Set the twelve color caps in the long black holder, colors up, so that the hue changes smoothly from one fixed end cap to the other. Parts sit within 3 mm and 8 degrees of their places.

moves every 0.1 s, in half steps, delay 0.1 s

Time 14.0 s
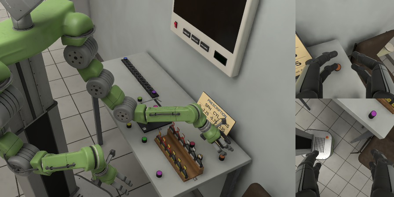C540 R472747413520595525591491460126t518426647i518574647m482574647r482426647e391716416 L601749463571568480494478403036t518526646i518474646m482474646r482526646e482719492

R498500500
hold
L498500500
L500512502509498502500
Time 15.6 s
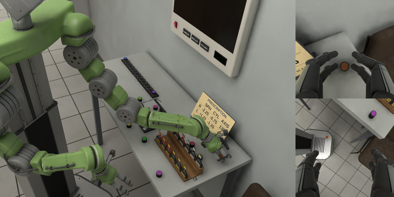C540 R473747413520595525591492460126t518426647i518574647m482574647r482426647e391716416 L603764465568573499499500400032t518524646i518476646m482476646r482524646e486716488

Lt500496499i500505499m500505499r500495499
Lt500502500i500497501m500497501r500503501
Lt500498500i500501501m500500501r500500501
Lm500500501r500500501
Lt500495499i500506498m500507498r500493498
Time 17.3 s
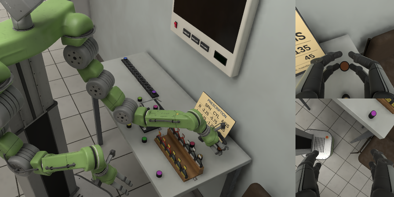C540 R472747413520595525591492460126t518426647i518574647m482574647r482426647e391716416 L595752471567574506508500400018t518517646i518483646m482480647r482520647e480719490

L443484593500476500500m500504500
L444490597500476500500m500504499r500496499
L446494598500476502500m500505499
L446494598500476502500r500495499
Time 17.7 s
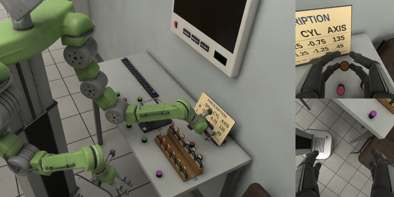C540 R472747413520595525591492460126t518426647i518574647m482574647r482426647e391716416 L583750492565574516525499403020t518518647i518482646m482480648r482520647e470724496

L446494598500476502500m500505498
L446494598500476502500
L446494598502476500500m500505498r500494498
L446494598502476500500m500505498
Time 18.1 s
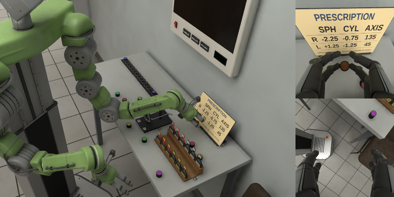C540 R472747413520595525591492460126t518426647i518574647m482574647r482426647e391716416 L572749513561574527542499409020t518518647i518482646m482481647r482520648e461727501

L446494596500476502500m500506498
L446494596500476502500r500494498
L446492596500476500500r500493498
L446492596500478500500m500507498
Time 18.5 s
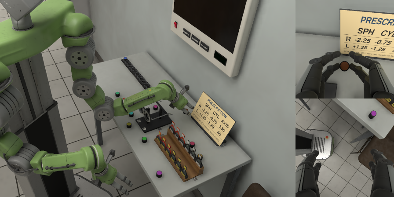C540 R472747413520595525591492460126t518426647i518574647m482574647r482426647e391716416 L560747535555575537557499418020t518518647i518482646m482480647r482519647e454729504

L446494596502478501500
L446494596502476501500m500507497r500493497
L443498595500476500500m500508497
L440502591502476500500r500492497
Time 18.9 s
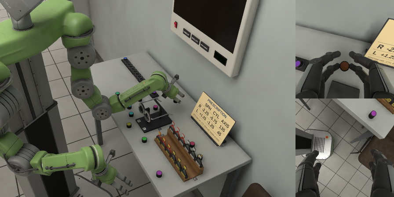C540 R472747413520595525591492460126t518426647i518574647m482574647r482426647e391716416 L548747556548575545570499428020t518518647i518482646m482481647r482519647e450729507

L440504589502476500500
Re500498500 L439504592502474500500e494508508
L438504590502474500500m500509497
L438504590502476500500r500491497
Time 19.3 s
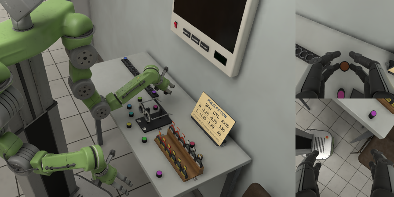C540 R472747413520595525591492460126t518426647i518574647m482574647r482426647e391716416 L535748577539575554582499443020t518518647i518482646m482481647r482519647e448730508

L438502590502476500500
L438504590502474501500
L438504590502474501500
L438504590502476500500m500510497
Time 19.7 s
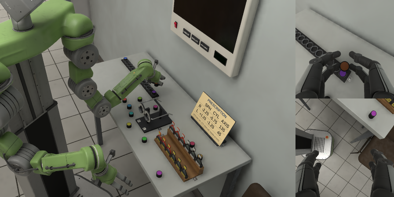C540 R472747413520595525591492460126t518426647i518574647m482574647r482426647e391716416 L521749597528574561591500459020t518518647i518482646m482481647r482519647e449730512

L438504590502476500500r500490497
L440506589502476500500
L442512583502476500500
L449516575502478500500
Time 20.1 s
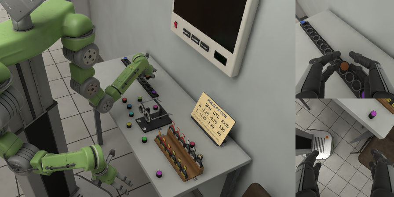C540 R472747413520595525591491460126t518426647i518574647m482574647r482426647e391716416 L508751616517574565597499475020t518518647i518482646m482481647r482519647e451728519

L462524555502484501500m500511497
L476530535502488501500r500489497
L487530516
L497522503502498500500m500511497
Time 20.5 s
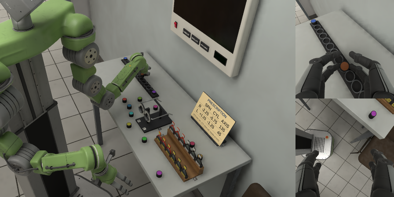C540 R472747413520595524591491460126t518426647i518574647m482574647r482426647e391716416 L502758626510574567599500485020t518518647i518482646m482481647r482519647e451728522

L500514498
Lm500512497
L498498499r500488497
hold
Lm500512496
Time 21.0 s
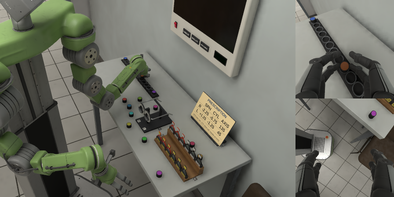C540 R472747413520595524591492460126t518426647i518574647m482574647r482426647e391716416 L502759625510573567599500485020t518518647i518482646m482481647r482519647e451728522

L500502498r500488496
L499508496t500502500i500498500m500511496r500489496
L497514497
L498514499t500502500m500510496r500490496
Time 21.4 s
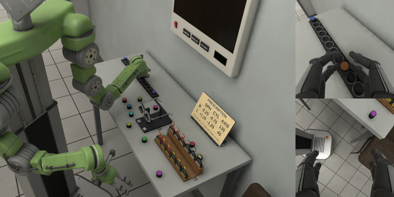C540 R472747413520595524591491460126t518426647i518574647m482574647r482426647e391716416 L502761625510573567599500485022t518519647i518481646m482481647r482519647e451729521

L498510499t500507500i500493500m500503496r500497496
L498506499m500502496r500498496
Lm500501497r500499497
Lm500500498r500500499
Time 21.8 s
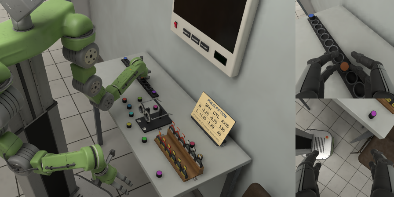C540 R472747413520595524591491460126t518426647i518574647m482574647r482426647e391716416 L502763625510573567599500485034t518525647i518475646m482480645r482520645e451729521

Lm500499499r500501500
Lm500498500r500502500
Lm500497501r500502501
Lm500496502r500503501
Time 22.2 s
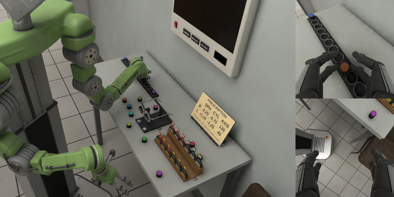C540 R472747413520595524591491460126t518426647i518574647m482574647r482426647e391716416 L502763625510573567599500485036t518526647i518474646m482479644r482522645e451729521

Lm500496502r500504502
L498488500m500497502
L498466500
L505450488498504500500
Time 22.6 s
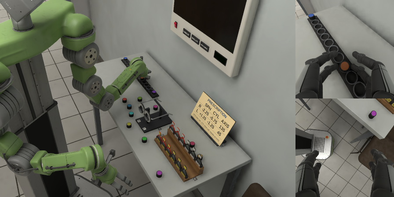C540 R472747413520595524591491460126t518426647i518574647m482574647r482426647e391716416 L502761625510573567599500485036t518526647i518474646m482474646r482525646e451728521

L522450466496510501500
L537462441492516502500
L549476424488520503500
L555484414488522503500
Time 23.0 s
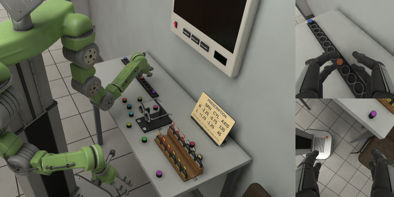C540 R472747413520595524591491460126t518426647i518574647m482574647r482426647e391716416 L508752616515576563597500476036t518526647i518474646m482474647r482525646e451728519

L558490409488524503500
L558492409488524503500
L558492411488524503500
L560492409487524505500
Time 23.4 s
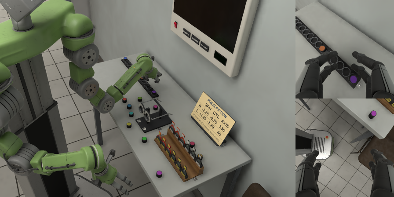C540 R472747413520595524591492460126t518426647i518574647m482574647r482426647e391716416 L521750596523581554591501459036t518526647i518474646m482474647r482525647e452727515

L559492407487524505500
L558492409489522505500
L558494409489522507500
L558492409489524507500
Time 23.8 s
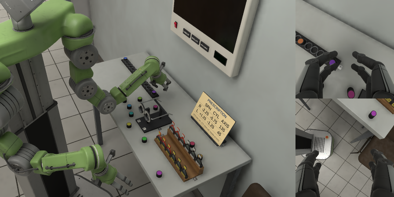C540 R472747413520595524591492460126t518426647i518574647m482574647r482426647e391716416 L534749576528586543583501444036t518526647i518474646m482474647r482525647e457726513

L555494408489524507500
L555496408489522507500e534492496
L553496406489522507500e538490495
L550496405489522507500e537488491
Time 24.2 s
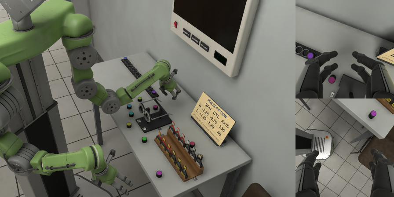C540 R472747413520595524591492460126t518426647i518574647m482574647r482426647e391716416 L547748556529590531572501431036t518526647i518474646m482474647r482526647e464724512

L548500403490520509500e538486486
L543502402490520509500e539484484
L541502401492520508500e539484482
L539504401492518508500e540484478
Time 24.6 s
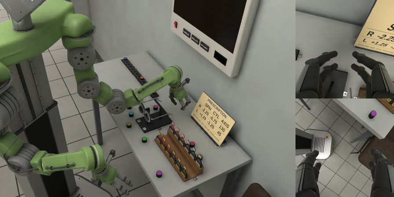C540 R472747413520595524591492460126t518426647i518574647m482574647r482426647e391716416 L558749534527594521561500420036t518526647i518474646m482474647r482525647e472720508

L537506400492518510500
L534508399492518510500
L532508397494518510500
L529508396494516508500
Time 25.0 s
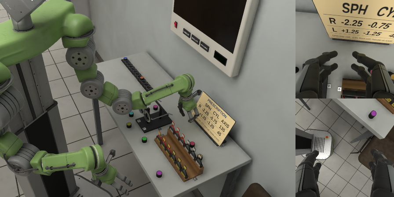C540 R472747413520595524591492460126t518426647i518574647m482574647r482426647e391716416 L566751512521597513549501413036t518526647i518474646m482474647r482526647e481716502

L529508396492516508500
L528510398492516510500
L527508396494514510500
L524510399496512509500
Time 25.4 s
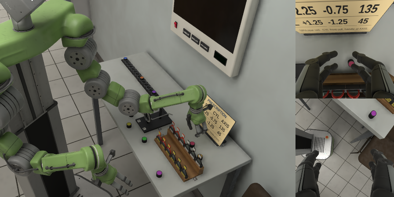C540 R472747413520595524591491460126t518426647i518574647m482574647r482426647e391716416 L572753491516598507540501408036t518526647i518474646m482474647r482526647e488711496

L520512406496510509500
L513516420494504508500
L506522441495500505500
L502522467497498503500
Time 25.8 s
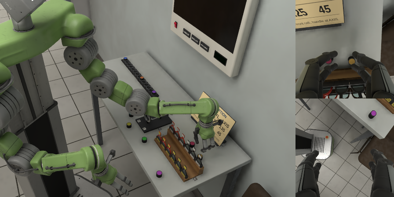C540 R473747413520595525591492460126t518426647i518574647m482574647r482426647e391716417 L577758469508600503534501406036t518526647i518474646m482474647r482526647e498702486

L499512488
hold
L496498501500500500500
hold
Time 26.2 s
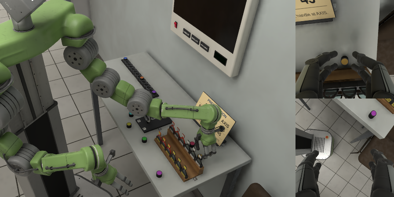C540 R472747413520595525591491460126t518426647i518574647m482574647r482426647e391716417 L577760466507600502534500406036t518526647i518474646m482474647r482526647e499701485

hold
L498518500
L498536500t500497500i500502500m500503500r500498500
L498534500t500496499i500504499m500505499r500495499
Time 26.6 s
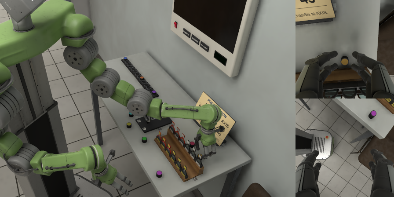C540 R472747413520595525591492460126t518426647i518574647m482574647r482426647e391716417 L577763466506600503534500406036t518526647i518474646m482474647r482525647e499702485

L498522500t500498500i500502500m500502500r500498500
L498510500t500497499i500504499m500504499r500496499
Lt500501500i500500501m500499500r500501500
hold
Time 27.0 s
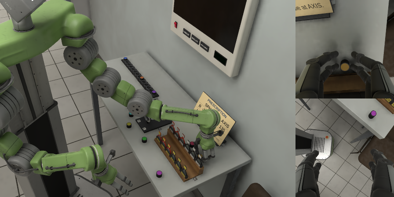C540 R472747413520595525591492460126t518426647i518574647m482574647r482426647e391716417 L578768466506600503534500406029t518522646i518477646m482478646r482522646e499702485

Lt500498501i500501501m500502501r500499501
Lt500496500i500505500m500504500r500497500
Lr500496500
Li500503499
Lt500496499i500507498m500507498r500493498
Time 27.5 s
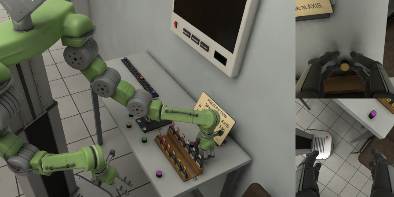C540 R472747413520595525591492460126t518426647i518574647m482574647r482426647e391716417 L578768466506600503534500406023t518520646i518481647m482480647r482521646e499702485

Lt500492498i500511496m500512496r500488496
Lt500492497i500511496m500513495r500487495
Lr500488496
L498494499t500505502i500492503m500501501r500499501
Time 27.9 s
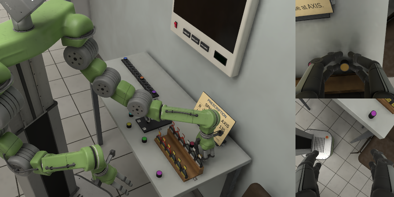C540 R472747413520595525591492460126t518426647i518574647m482574647r482426647e391716417 L577768466506600503534500406005t518512644i518491643m482481646r482519646e499702485

L498474499m500501501
L497452505r500498501
L496444526500502498500r500497500
L492446549501506498500m500503499r500496499e489512523
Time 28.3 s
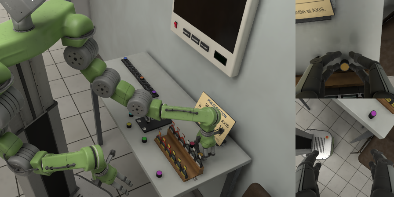C540 R473747413520595525591492460126t518426647i518574647m482574647r482426647e391716417 L578761467507600502534500406019t518518646i518483646m482480647r482520648e498702487

L486456576501504496500r500496499e480522534
L480468594501498496500m500504499r500496499e473526542
R498498500 L473482604503492495500r500495499e472528544
L469494605503490497500m500505499e467530541
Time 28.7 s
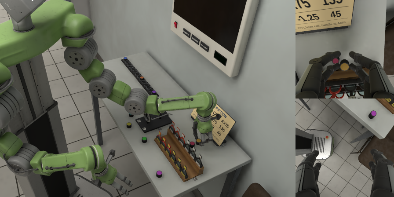C540 R472747413520595525591492460126t518426647i518574647m482574647r482426647e391716417 L574753485511599503534499406020t518518646i518482646m482480647r482520647e492708495

L466498603503488497500r500495498
L466498603503486495500r500495498
L464498604503484495500m500506498r500494498
L462498602503484495500
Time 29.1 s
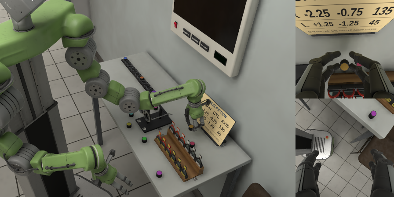C540 R472747413520595525591492460126t518426647i518574647m482574647r482426647e391716416 L567752508514599506542499409020t518518646i518482646m482480647r482519647e484714504

L459498601503484497500r500494498
L459500599503484497500m500507498
L457498598505482497500
L454498596503482497500
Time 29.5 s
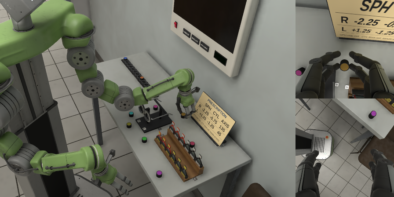C540 R472747413520595525591492460126t518426647i518574647m482574647r482426647e391716416 L560752528516598509552499415020t518518646i518482646m482480647r482519647e478716510

L455496598503482497500m500508497
Re500498500 L453496599504480499500r500493497e483512529
L448498596502480500500
L445498592500480500500
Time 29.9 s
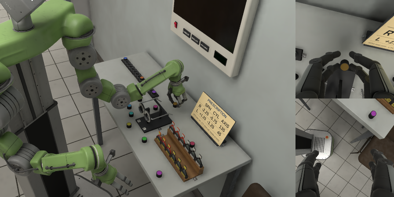C540 R472747413520595525591491460126t518426647i518574647m482574647r482426647e391716416 L549752552516598513565500424020t518518646i518482646m482481647r482520647e472719518

L445500592500478502500m500508497r500492497
L443504593500476502500r500492498
L443502593499476502500r500491498
L443500593499476502500
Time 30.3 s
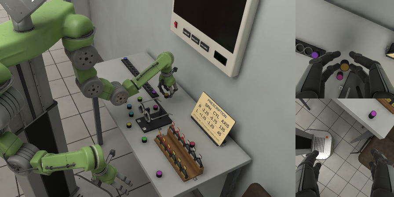C540 R472747413520595525591492460126t518426647i518574647m482574647r482426647e391716416 L537753573513598515577499436020t518518646i518482646m482481646r482520646e468718525

L442500591499478502500
L440500591497478503500m500509497r500490497
L440500591497476503500m500509498
L442498591497476503500
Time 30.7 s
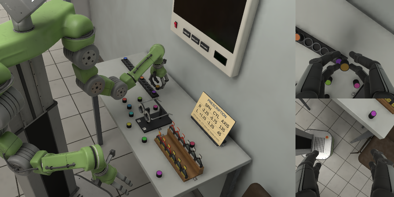C540 R472747413520595525591492460126t518426647i518574647m482574647r482426647e391716416 L524753593508599513587499450020t518518646i518482646m482481646r482519647e467715534

L440496591497476503500r500490497
L440496591497476503500m500510497r500490497
L440496591497476503500r500489497
L442498589496476501500
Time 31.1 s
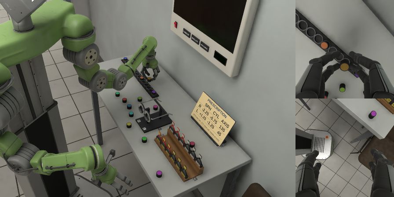C540 R472747413520595525591492460126t518426647i518574647m482574647r482426647e391716416 L511753614504599511595500467020t518518646i518482646m482481647r482519647e466709547

L445504584496476501500
L451510574496478501500
L463520557498484500500m500511496
L476528537500488500500r500489496
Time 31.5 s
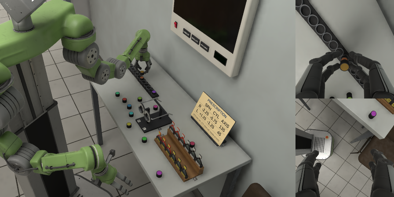C540 R472747413520595525591491460126t518426647i518574647m482574647r482426647e391716416 L500755631501600507599500484020t518518646i518482646m482481647r482519647e465701559

L489528515
L497524503r500488496
L500514498m500511496
Lm500512496
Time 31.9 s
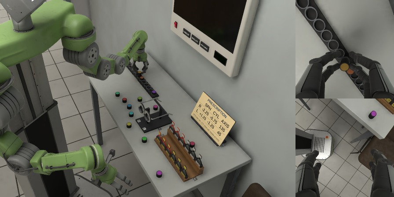C540 R472747413520595524591491460126t518426647i518574647m482574647r482426647e391716416 L498762635501600507599500488020t518518646i518482646m482481647r482519647e464701561

hold
hold
Lr500488496
hold
L499496496m500513496
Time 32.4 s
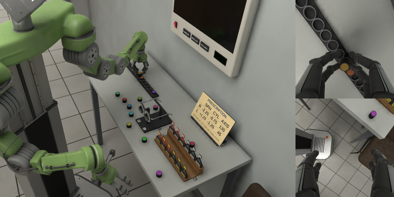C540 R472747413520595524591491460126t518426647i518574647m482574647r482426647e391716416 L498762635501600507599500488020t518518646i518482646m482481647r482519647e464701560

L501496496500498500500r500487495
hold
L500498500500500500500
hold
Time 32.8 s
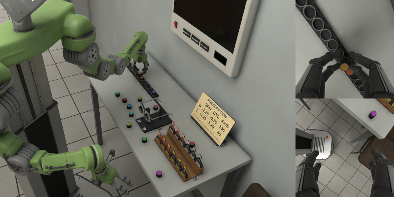C540 R472747413520595524591491460126t518426647i518574647m482574647r482426647e391716416 L498761635501600507599500488020t518518646i518482646m482481647r482519647e465701560

L498498499
Lm500514495
L498502499
L500508498
L500512498t500502500i500498500m500513495r500489495
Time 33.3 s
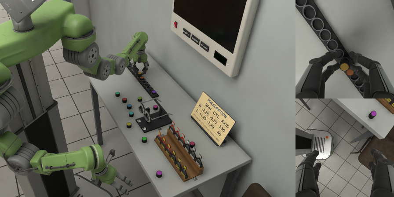C540 R472747413520595524591491460126t518426647i518574647m482574647r482426647e391716416 L498763634501600507599500488020t518518646i518482646m482481647r482519647e465702560

L498514499m500512495
L498514499t500506500i500494500m500508496r500494496
L498508499t500507500i500493500m500504497r500497497
L500504500m500503497r500498498
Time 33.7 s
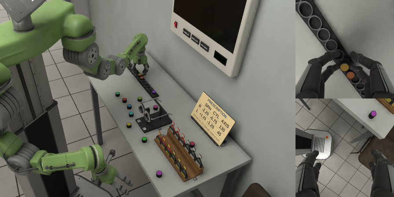C540 R472747413520595524591491460126t518426647i518574647m482574647r482426647e391716416 L498766634501600507599500488030t518523647i518477646m482481646r482520645e465702560

Lm500502498r500499499
L500498498m500501499r500500499
Lm500500499r500501500
Lm500499500r500501500
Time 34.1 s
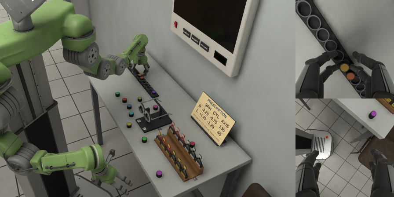C540 R472747413520595524591491460126t518426647i518574647m482574647r482426647e391716416 L498766635501600507599500488036t518526647i518474646m482480645r482521644e465702560

Lm500498500r500502501
Lm500497501r500504501
L498486499m500496502r500504502
L498464499m500496502
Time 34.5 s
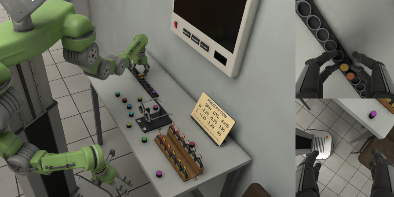C540 R472747413520595524591491460126t518426647i518574647m482574647r482426647e391716416 L498765635501600507599500488037t518526647i518474646m482477645r482524646e465702560

L505452486500504500500r500502501
L519454462502512500500
L536464439504518499500
L548480420504522499500
